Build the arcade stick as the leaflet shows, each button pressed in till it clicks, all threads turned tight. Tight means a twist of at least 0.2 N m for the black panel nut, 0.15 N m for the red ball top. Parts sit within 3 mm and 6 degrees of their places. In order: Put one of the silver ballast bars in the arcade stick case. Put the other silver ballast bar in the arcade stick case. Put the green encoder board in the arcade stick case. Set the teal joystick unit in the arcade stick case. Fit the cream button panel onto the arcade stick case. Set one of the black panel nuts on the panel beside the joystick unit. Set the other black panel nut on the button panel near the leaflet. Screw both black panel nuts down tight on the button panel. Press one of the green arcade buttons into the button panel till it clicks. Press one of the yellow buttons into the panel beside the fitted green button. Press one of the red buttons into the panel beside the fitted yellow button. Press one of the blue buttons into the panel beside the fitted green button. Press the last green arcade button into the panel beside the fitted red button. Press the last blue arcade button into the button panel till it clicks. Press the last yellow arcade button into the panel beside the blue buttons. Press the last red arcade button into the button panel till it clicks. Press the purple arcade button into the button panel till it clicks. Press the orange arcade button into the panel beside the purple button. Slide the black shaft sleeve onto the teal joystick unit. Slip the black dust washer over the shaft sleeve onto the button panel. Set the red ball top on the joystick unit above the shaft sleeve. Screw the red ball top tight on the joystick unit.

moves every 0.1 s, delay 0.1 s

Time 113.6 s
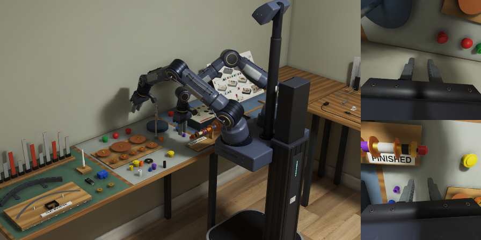C526 R504828875500600500441501419029e567728895 L436817924468591526437500422029e498728853

R476503451499497501500 L482526477499494500500e487519495
R479500453 L493522488500496500500
R485500463 L500514496
R491502475 L501505500
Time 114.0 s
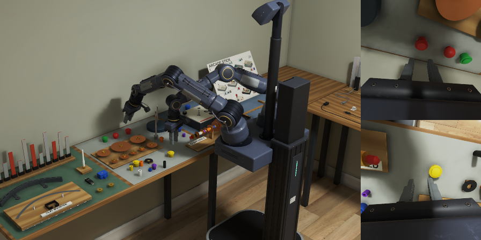C526 R493830854500600500446500416029e561743881 L427828914466591522445500416029e493735851

R496502487e496517494
hold
hold
hold
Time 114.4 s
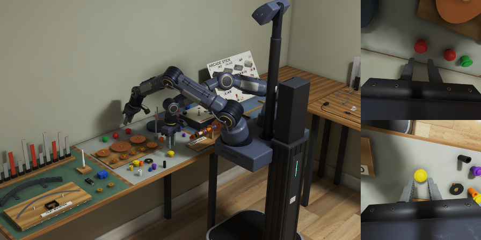C526 R490831847500600500446500416029e559750877 L427830914466591522446500416029e493736852

R501509500 L502509500
R501519500 L503519501
R501521501 L502521501
R501517501 L502517501
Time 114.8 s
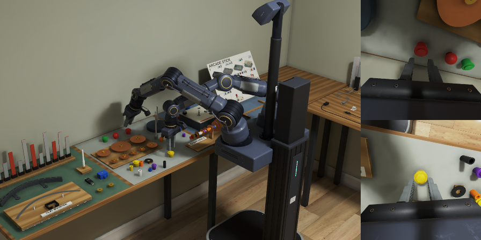C526 R490836847500600500446500416029e559752876 L427834914466591522446500416029e492738853

R501509500 L502508500
L502502499
hold
hold
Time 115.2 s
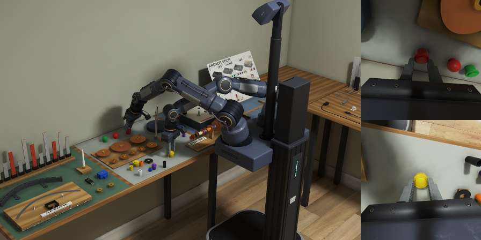C526 R490840847500600500446500416029e558755876 L427839914466591522445500416029e491740854

R501499500
R501498500500500500488
hold
hold
hold
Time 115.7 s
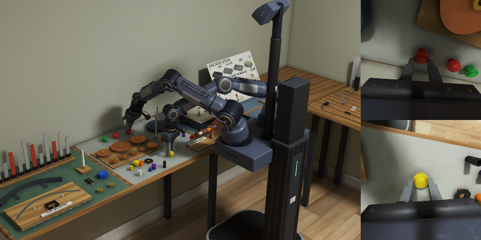C526 R490840847500600500446500416029e558755876 L427839914466591522446500416029e491740854

hold
hold
R502498500
R504492505
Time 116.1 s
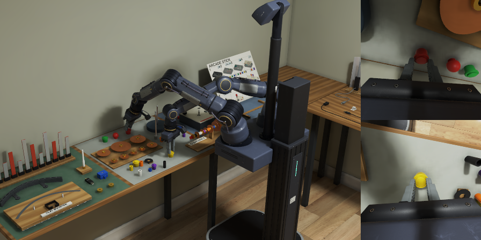C526 R490840847500600500446500416023e558755876 L427839914466591522446500416029e491740854

R508486512
R516485526
R522486537
R526486543
